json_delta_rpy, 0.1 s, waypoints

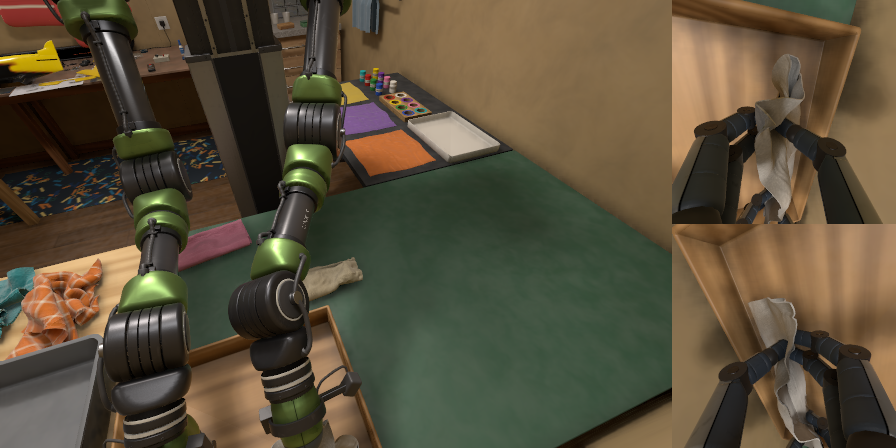R 765 -202 72, 26 0 -97, -95 17 -26, 0, tips 0 -1 144, 12 16 144, -12 11 149. L 769 -53 74, 26 0 -97, 97 1 26, 0, tips 0 -3 143, 12 -18 144, -12 -12 148. Base. Camera 860 -27 600, -69 21 -70, 32 95 -4

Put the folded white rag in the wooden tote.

{"right": {"position": {"x": -8.2, "y": 0.3, "z": -16.7}, "thumb": {"thumb_x": 0.0, "thumb_y": 24.4, "thumb_z": -15.8}, "index": {"index_x": 0.0, "index_y": -11.7, "index_z": -4.5}, "middle": {"middle_x": 0.0, "middle_y": -27.1, "middle_z": -13.6}}, "left": {"position": {"x": -8.8, "y": 0.1, "z": -16.3}, "thumb": {"thumb_x": 0.0, "thumb_y": -19.9, "thumb_z": -14.1}, "index": {"index_x": 0.0, "index_y": 7.3, "index_z": -2.0}, "middle": {"middle_x": 0.0, "middle_y": 28.0, "middle_z": -13.3}}, "base": {"forward": -0.8, "left": 0.2, "turn_left": 0.0}}
